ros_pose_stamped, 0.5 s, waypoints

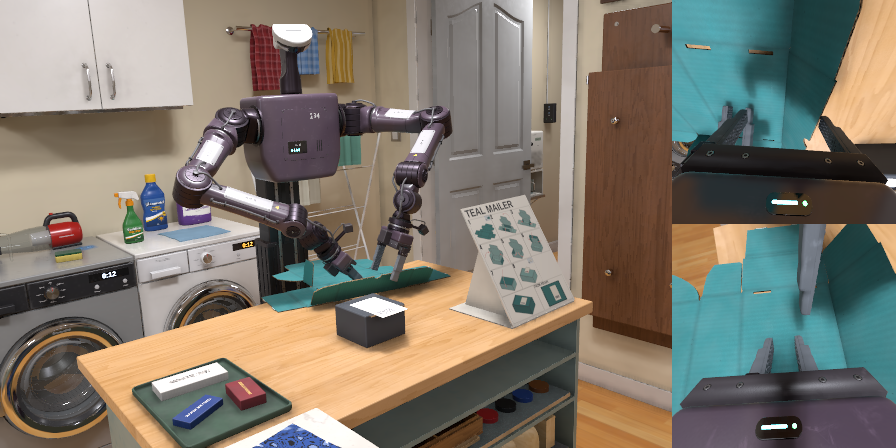R 379 16 868, 8 66 -75, 99 -11 0, 30. L 468 44 910, -8 -37 -93, 99 -13 -3, 104. Base. Camera 1741 -858 1366, -84 50 -20, 52 85 -5
right_pose: {position: {x: 0.3786, y: 0.0157, z: 0.8682}, orientation: {x: -0.697, y: -0.623, z: -0.266, w: 0.237}}
right_gripper: {position: 0.0300}
left_pose: {position: {x: 0.4682, y: 0.0442, z: 0.9104}, orientation: {x: 0.735, y: 0.650, z: -0.154, w: 0.114}}
left_gripper: {position: 0.1039}
base: {forward: 0.0000, left: 0.0000, turn_left: 0.000}

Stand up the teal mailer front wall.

right_pose: {position: {x: 0.3784, y: 0.0148, z: 0.8606}, orientation: {x: -0.697, y: -0.624, z: -0.263, w: 0.234}}
right_gripper: {position: 0.0700}
left_pose: {position: {x: 0.4696, y: 0.0452, z: 0.9078}, orientation: {x: 0.735, y: 0.650, z: -0.153, w: 0.115}}
left_gripper: {position: 0.0639}
base: {forward: 0.0002, left: 0.0000, turn_left: 0.000}
